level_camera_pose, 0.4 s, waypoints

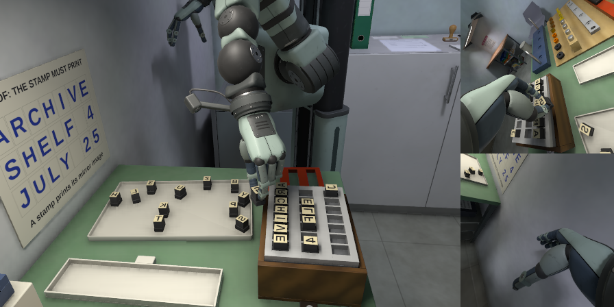R -136 175 1070, 0 100 0, -93 0 -36, 81, tips 13 -10 103, 18 89 104, 3 90 105, -11 90 102. L 30 301 443, -1 100 0, -35 0 94, 6, tips 13 -26 104, 13 -53 105, 5 -37 53, -9 -36 47. Base. Camera 425, -2 47 88, 100 5 0
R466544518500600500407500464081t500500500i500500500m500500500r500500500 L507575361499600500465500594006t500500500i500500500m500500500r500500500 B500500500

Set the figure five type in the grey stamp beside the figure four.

R466544517500600500407500463081 L515575353499600499523501597000t501490497i501510497 B499500500
